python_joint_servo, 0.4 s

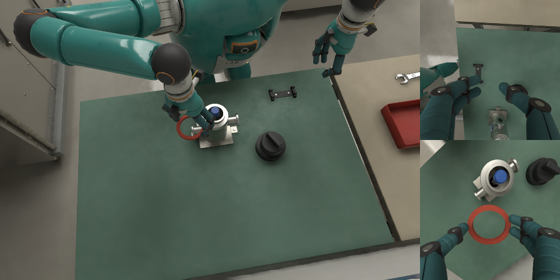R joints -21 120 66 119 -59 88 -169, 372 -284 199, 5 6 -100, 77 63 8, 69, tips 0 -46 145, 12 40 147, -12 41 146. L joints 143 69 -89 121 -56 86 63, 367 117 214, -1 -1 -100, 96 -27 0, 30, tips 0 24 145, 12 -23 146, -12 -23 147. Torso joints 415. Base. Camera 681 -364 833, -36 15 -92, 41 91 -1
right.servo_j([-0.363, 2.093, 1.154, 2.078, -1.038, 1.537, -2.950])
right.gripper.move(0.069)
right.move_thumb(0.000, -0.046, 0.145)
right.move_index(0.012, 0.040, 0.147)
right.move_middle(-0.012, 0.041, 0.146)
left.servo_j([2.488, 1.211, -1.545, 2.111, -0.982, 1.499, 1.105])
left.gripper.move(0.030)
left.move_thumb(0.000, 0.024, 0.145)
left.move_index(0.012, -0.023, 0.146)
left.move_middle(-0.012, -0.023, 0.147)
torso.move(0.415)
base.move(0.000, 0.000, 0.000)

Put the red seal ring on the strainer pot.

right.servo_j([-0.352, 2.228, 1.179, 2.222, -0.988, 1.369, -2.988])
right.gripper.move(0.054)
right.move_thumb(0.000, -0.039, 0.145)
right.move_index(0.012, 0.034, 0.146)
right.move_middle(-0.012, 0.035, 0.146)
